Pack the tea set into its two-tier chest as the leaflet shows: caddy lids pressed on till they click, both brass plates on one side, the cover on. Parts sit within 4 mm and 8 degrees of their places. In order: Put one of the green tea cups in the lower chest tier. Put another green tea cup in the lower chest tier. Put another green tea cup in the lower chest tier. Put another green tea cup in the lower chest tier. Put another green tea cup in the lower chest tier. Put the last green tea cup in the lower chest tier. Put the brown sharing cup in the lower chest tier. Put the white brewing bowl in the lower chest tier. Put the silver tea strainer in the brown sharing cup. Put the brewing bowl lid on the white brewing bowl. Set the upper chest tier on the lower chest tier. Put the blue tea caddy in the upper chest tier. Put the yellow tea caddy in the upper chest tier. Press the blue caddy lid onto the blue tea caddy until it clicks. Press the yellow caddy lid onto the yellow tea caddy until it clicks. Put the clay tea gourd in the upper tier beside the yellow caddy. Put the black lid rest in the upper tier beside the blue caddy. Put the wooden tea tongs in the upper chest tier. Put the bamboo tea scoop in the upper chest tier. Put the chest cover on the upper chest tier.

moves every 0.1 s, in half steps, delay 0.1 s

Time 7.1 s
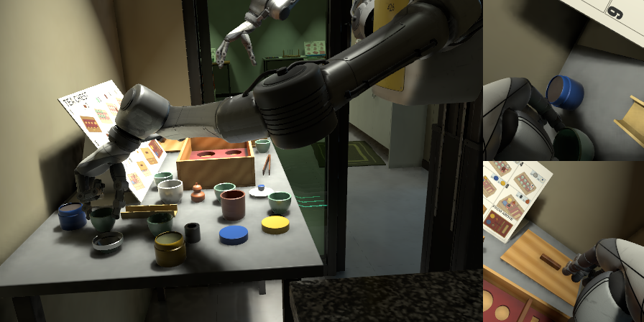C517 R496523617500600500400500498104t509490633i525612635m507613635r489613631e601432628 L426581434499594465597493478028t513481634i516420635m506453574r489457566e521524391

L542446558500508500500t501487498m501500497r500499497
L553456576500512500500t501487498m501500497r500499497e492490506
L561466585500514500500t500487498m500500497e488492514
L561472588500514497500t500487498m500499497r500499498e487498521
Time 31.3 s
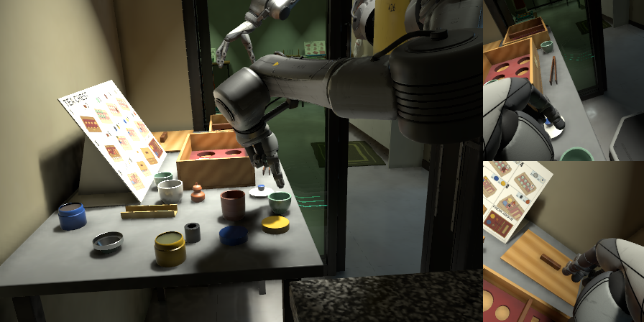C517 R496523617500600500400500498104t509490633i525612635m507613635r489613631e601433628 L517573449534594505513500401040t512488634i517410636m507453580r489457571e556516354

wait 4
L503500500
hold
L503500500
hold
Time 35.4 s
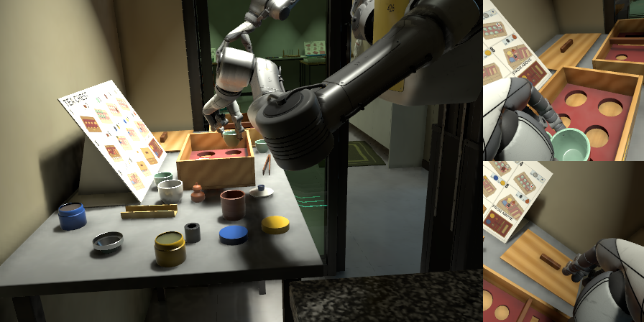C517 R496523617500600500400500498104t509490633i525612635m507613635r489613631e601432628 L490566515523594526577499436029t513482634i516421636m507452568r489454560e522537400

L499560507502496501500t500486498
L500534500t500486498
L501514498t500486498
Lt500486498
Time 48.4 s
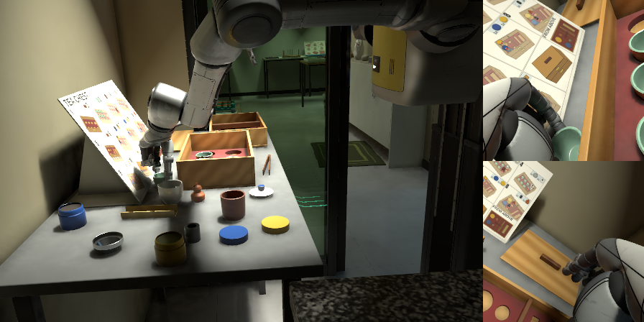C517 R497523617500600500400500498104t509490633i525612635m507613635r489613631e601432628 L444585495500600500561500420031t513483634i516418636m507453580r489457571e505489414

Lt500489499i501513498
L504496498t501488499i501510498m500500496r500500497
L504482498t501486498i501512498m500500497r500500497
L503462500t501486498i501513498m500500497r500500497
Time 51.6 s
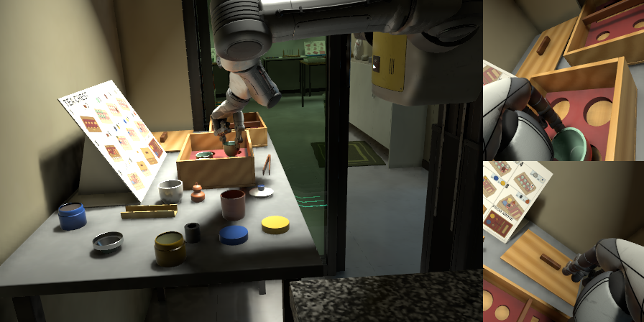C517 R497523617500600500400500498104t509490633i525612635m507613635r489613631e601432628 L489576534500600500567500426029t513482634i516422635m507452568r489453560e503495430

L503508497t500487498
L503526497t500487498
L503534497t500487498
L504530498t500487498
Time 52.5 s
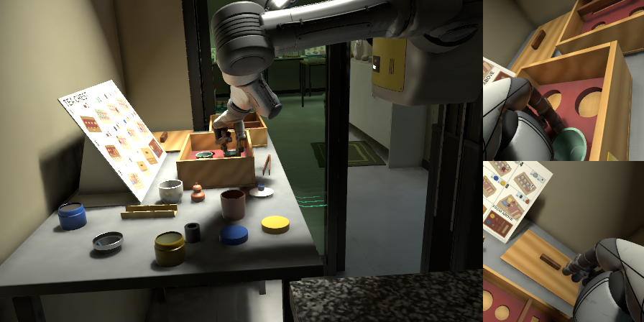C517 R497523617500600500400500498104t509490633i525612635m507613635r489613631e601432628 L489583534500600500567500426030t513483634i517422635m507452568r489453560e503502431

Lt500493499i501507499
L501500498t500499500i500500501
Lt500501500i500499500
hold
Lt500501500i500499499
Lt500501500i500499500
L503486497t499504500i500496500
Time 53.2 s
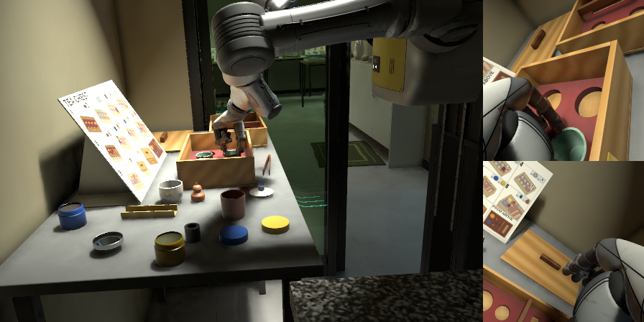C517 R496523617500600500400500498104t509490633i525612635m507613635r489613631e601432628 L489583534500600500567500426033t513485634i517420635m507452568r489453560e503502431

L503462497e496462505
L502440491t500502500i500495500m500501504r500502504e497444492
L503426479500502500500t500504500i500493500m500501506r500501505e501438474
L504432453503504500500i500493500m500500506r500501506e505446446
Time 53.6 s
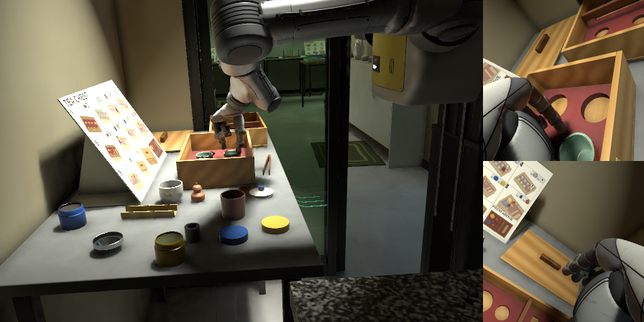C517 R497523617500600500400500498104t509490633i525612635m507613635r489613631e601432628 L489575533500600500567500426038t512488634i517415635m507453570r489454562e503493428

L505446425506506500500t500502500m500500507r500501506e514458417
L504470400507508498500t500499500m500500506r500501505e524478391
L504486389510510498500r500502504e536492383
L505496385510510498500t500499500m500500502e544494379
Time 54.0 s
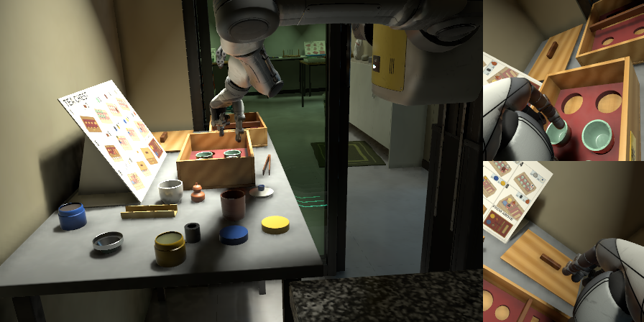C517 R497523617500600500400500498104t509490633i525612635m507613635r489613631e601432628 L490565517500600505563504423043t512490634i517409635m507453578r489456569e508487406

L508502385508510497500m500500501
L508504385508510497500r500500501
L506506386508510497500
L505502385507510498500
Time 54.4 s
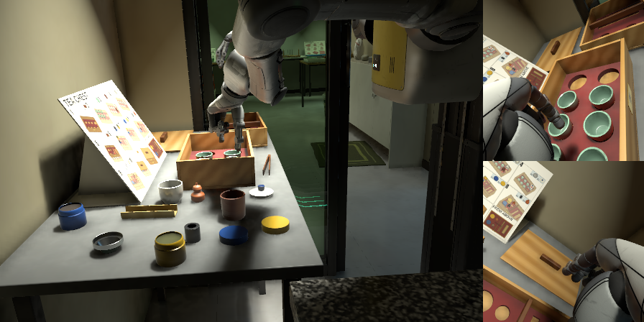C517 R497523617500600500400500498104t509490633i525612635m507613635r489613631e600432628 L491566493502599511558508419042t512489634i517409635m507453580r489457571e520486382

L505502385508510497500
L505502385510510498500
L505504385508510497500
L505504385508512497500
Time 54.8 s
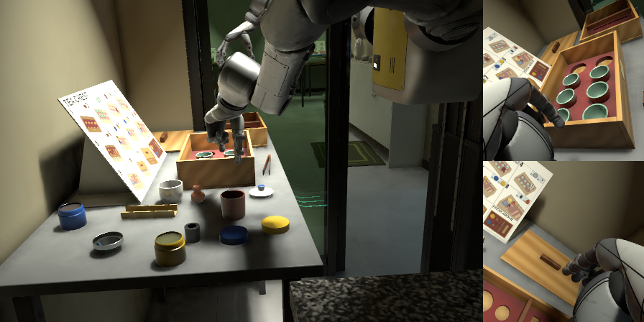C517 R497523617500600500400500498104t509490633i525612635m507613635r489613631e600432628 L491566473503599517553513416042t512489634i517409635m507453580r489457572e532482369

L505504388508512497500
L503508402507508498500
L502512425504506498500e512460505
L503512454e501478508
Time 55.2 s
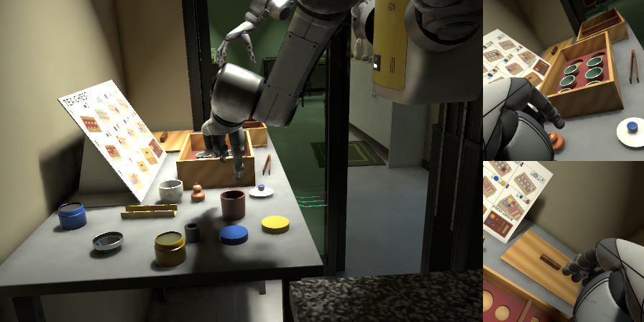C517 R497523617500600500400500498104t509490633i525612635m507613635r489613631e600432628 L492567448506597523546518413042t512489634i517409635m507453580r489457572e543467363

L501506480500502497500e493492508
hold
hold
hold
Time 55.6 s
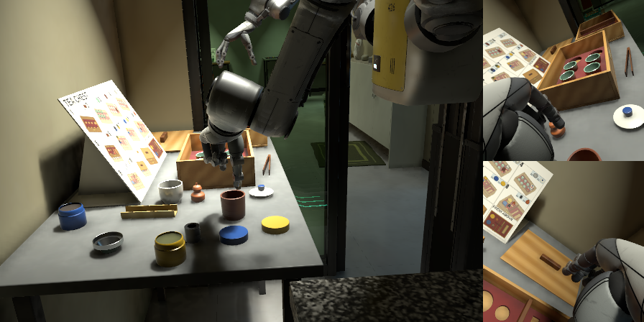C517 R496523617500600500400500498104t509490633i525612635m507613635r489613631e600432628 L492569444507597524545518413042t512489634i517409635m507453580r489457572e543466363

hold
hold
L503500500
hold
L503500500
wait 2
L500514500
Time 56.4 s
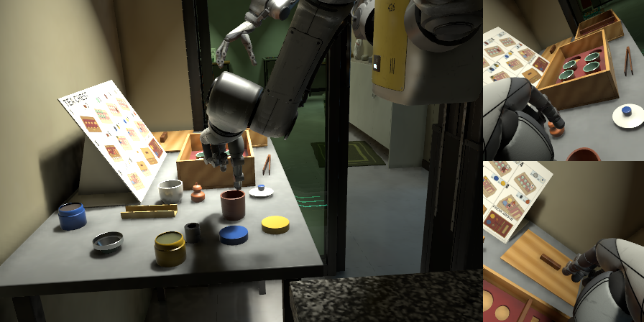C517 R497523617500600500400500498104t509490633i525612635m507613635r489613631e600432628 L492569444507597523545517413042t512489634i517409635m507453580r489457572e543467363

L500532500
L503546500
L503552500i500502500
L501544498t501497500i500506500
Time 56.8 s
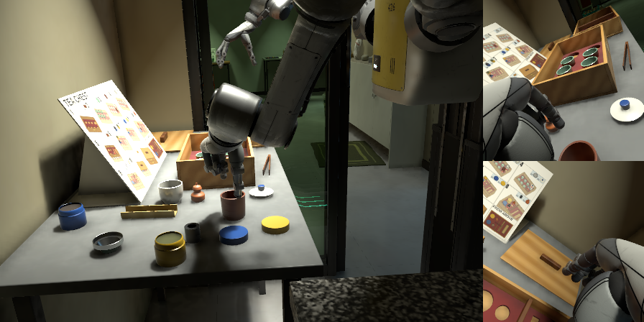C517 R496523617500600500400500498104t509490633i525612635m507613635r489613631e600432628 L492577445508597523545517412042t512489634i517409635m507453580r489457572e541475362

L501528498t501493500i500509500
L503512500t502490500i500510500
Lt502491500i500505500
Lt499503500i500501500
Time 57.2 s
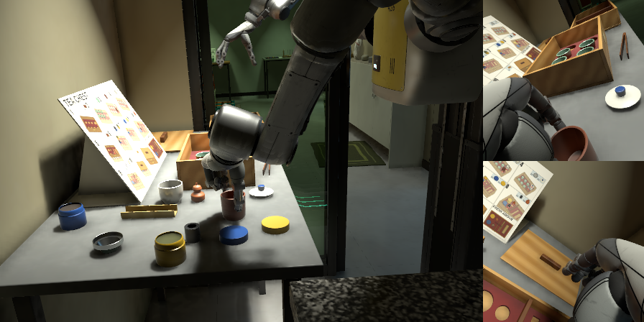C517 R496523617500600500400500498104t509490633i525612635m507613635r489613631e600432628 L492582445508597523545517412033t513484634i516417635m507453580r489457572e540479362

Lt500497500i501507499m500500499r500500499
Lt500491499i501514498m500500496r500500497
Lt501484498i502517497
L501498498t500485497i501514497m500500497r500500497
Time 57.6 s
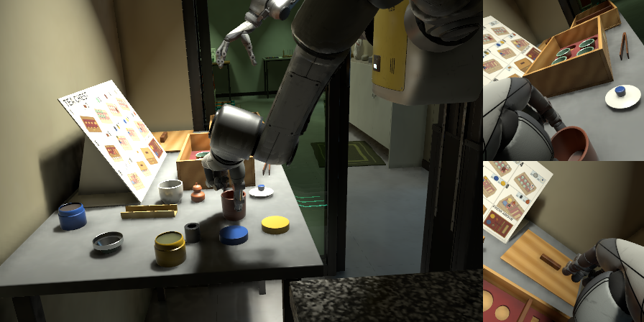C517 R497523617500600500400500498104t509490633i525612635m507613635r489613631e600432628 L492582445507597523545517413032t513484634i517420635m507453578r489457570e540479362

L501484498t501481497i501517497m500500497r500500497
L502464501t501482497i501517497m500500497r500500497
L502438513t501481497m500500497r500500497
L502420525500498500500t501481497m500500497r500499497
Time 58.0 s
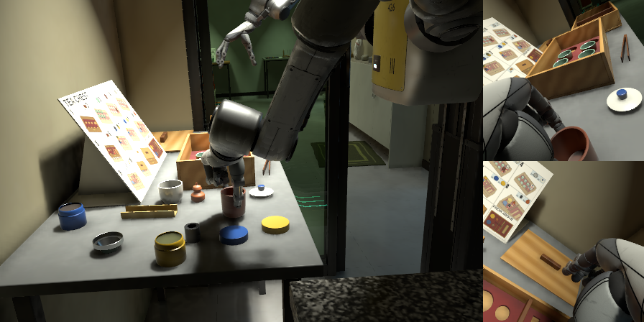C517 R496523617500600500400500498104t509490633i525612635m507613635r489613631e600432628 L492579445507597523545518413031t513484634i516421635m507453574r489457566e541476362

L501422551500496500500t501481497m500500497r500499497
L501434575500494500500t501482497m500500497r500499497
L501454594500492500500t501482497m500499497r500499497
L499470602500490500500t501482497
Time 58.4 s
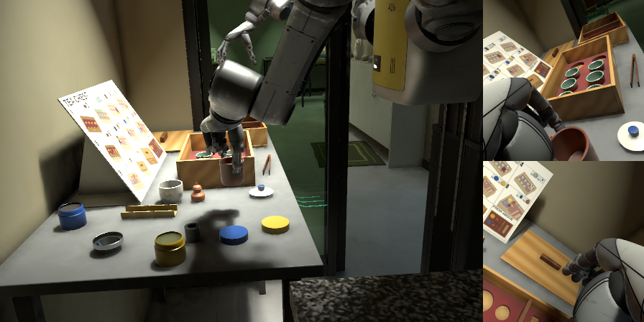C517 R497523617500600500400500498104t509490633i525612635m507613635r489613631e600432628 L492564455507597523548518414031t513483634i516421635m507453570r489456563e541468364

L499480605500490500500t501482497m500499498r500499499
L500486606502490501500t501482497r500498499
L499488608502490501500t501482497
L499490608502490501500t501482497e438558562
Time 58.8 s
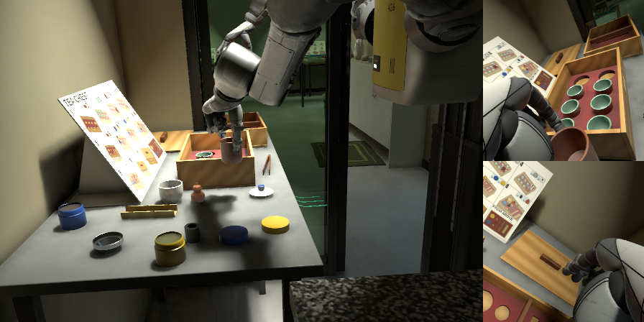C517 R496523617500600500400500498104t509490633i525612635m507613635r489613631e600432628 L491559480506597523554516418031t513483634i516420635m507452568r489454560e529482372

L499490608502490501500t500482497e438550568
L500490609503488503500t500482497e440548578
L499488608503488503500t500482497
L499490608502490501500t500482497
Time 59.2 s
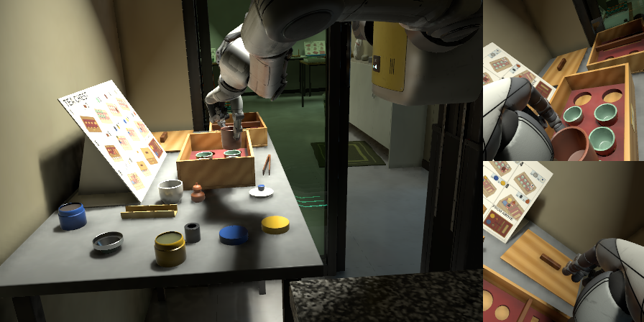C517 R496523617500600500400500498104t509490633i525612635m507613635r489613631e600432628 L491557503504597524561517422031t513483634i516420635m507452567r489453560e516490388

L499490608500490503500t500482497i503518496
L500490609500490503500t500482497
L499492608502490501500t500482497e462520608
L499498608502490501500t500482497e469518608
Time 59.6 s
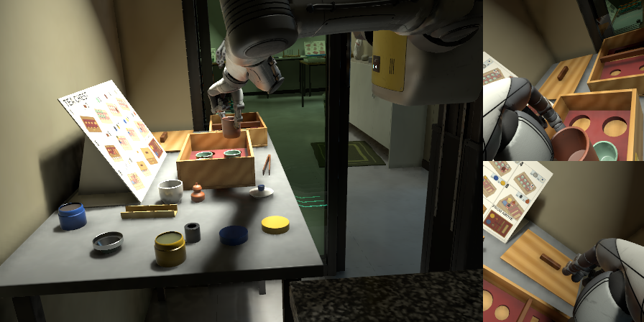C517 R496523617500600500400500498104t509490633i525612635m507613635r489613631e601432628 L490555526502597524566517427031t513483634i517421635m507452567r489453560e506495410

L500512603502490501500t500482497i501517496e478532608
L501528596500490503500t500482497e486544604
L500552577500492503500t500482497e496556584
L499570552502494501500t500482497e504568562
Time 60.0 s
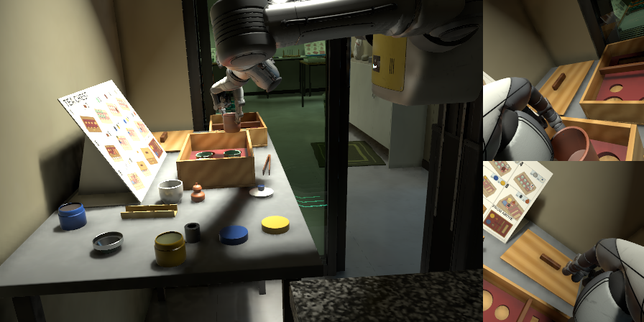C517 R497523617500600500400500498104t509490633i525612635m507613635r489613631e601432628 L490559547500597524571516431031t513483634i516421635m507452567r489453560e503502431

L500570527t500482497e509568535
L502556510t500481497e510554516
L502530501t500481497
L501510498t500481497
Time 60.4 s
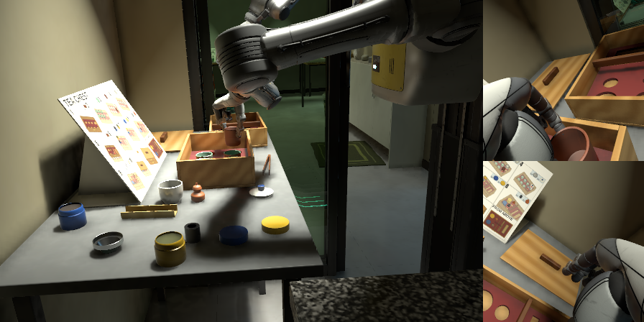C517 R496523617500600500400500498104t509490633i525612635m507613635r489613631e601432628 L490571553500597524572517433031t513484634i516421635m507452567r489453560e505511435

Lt500481497
Lt500481497
L503502497t500481497
L501516496t500481497
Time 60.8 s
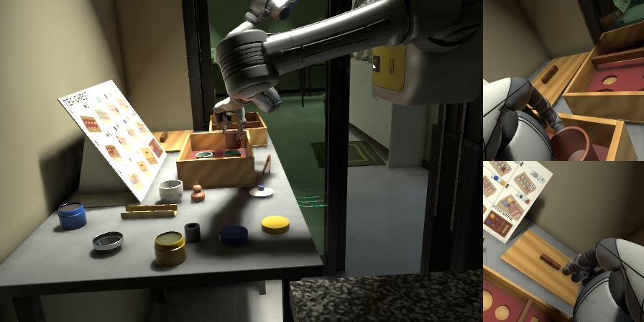C517 R497523617500600500400500498104t509490633i525612635m507613635r489613631e601432628 L490573553500597524572517433031t513484634i516421635m507452567r489453560e505513435

L502530494502498501500t500481497
L504532495t500481497
L503524497t500481497
L501512498t499481497
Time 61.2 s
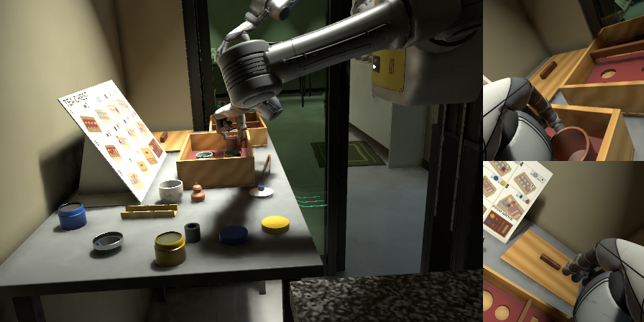C517 R496523617500600500400500498104t509490633i525612635m507613635r489613631e601432628 L490578553499597525572518433031t513484634i516421635m507452567r489453560e506518435

Lt499481497
Lt499482497
Lt499482497
Lt499486498i502513498
L501500498t500495500i501504500
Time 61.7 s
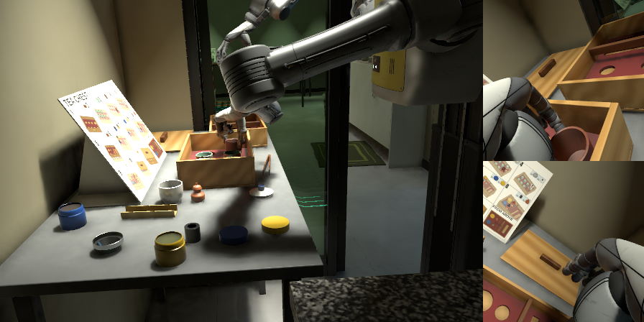C517 R497523617500600500400500498104t509490633i525612635m507613635r489613631e601432628 L490580553499597525572518433031t513484634i516421635m507452567r489453560e507520435

Lt500501500i500499500
hold
Lt500501500
Lt500501500i500500499
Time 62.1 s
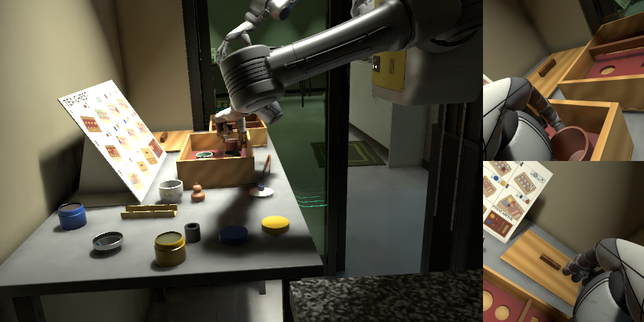C517 R497523617500600500400500498104t509490633i525612635m507613635r489613631e601432628 L490580553499597525572518433034t513485634i516418635m507452567r489453560e507520435

L503494497t500503500i500498500
L503474497t499505500i500493500m500501504r500502503
L501448496t499503500m500501506r500503507e487454502
L496436489t500501500i500496500m500500506r500503507
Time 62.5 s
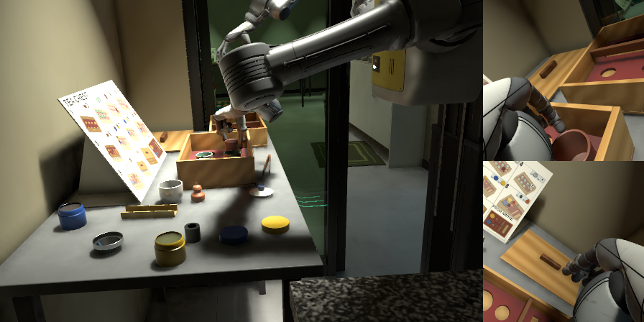C517 R496523617500600500400500498104t509490633i525612635m507613635r489613631e601432628 L490575552499597525572518433040t512489634i516413635m507453571r489455563e506516435

L493438475497500500500i500498500m500500507r500502507
L479452445496498502500t499503500i500495500m500500506r500501505
L467466419496496505500i500494500m500501505
L459482401496496505500m500500503e507466416
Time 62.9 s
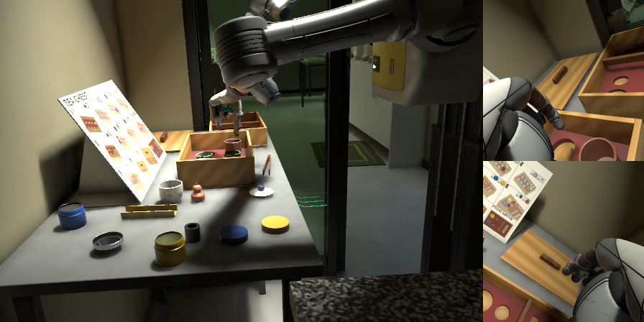C517 R497523617500600500400500498104t509490633i525612635m507613635r489613631e601432628 L485565542497597523573518434045t512491634i516408635m507453579r489457571e504506425

L459494395495496503500e511466417
L459500395495496503500e516472421
L459500395495496503500
L459500395495496503500
